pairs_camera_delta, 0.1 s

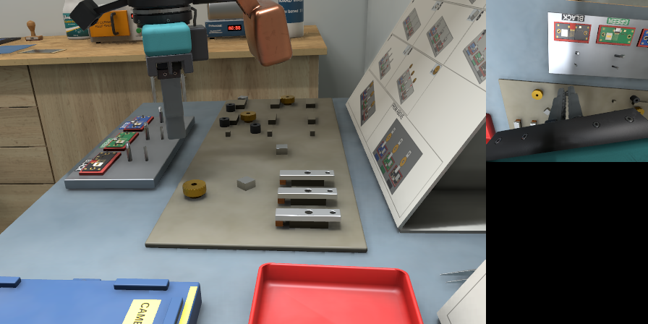R -81 -43 544, 5 92 39, -20 -37 91, 7. Camera 230, -5 -92 -38

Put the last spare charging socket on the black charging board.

position x=-45 y=+0 z=+8 rotation rx=+1.6 ry=+30.4 rz=+12.8 grip=-2
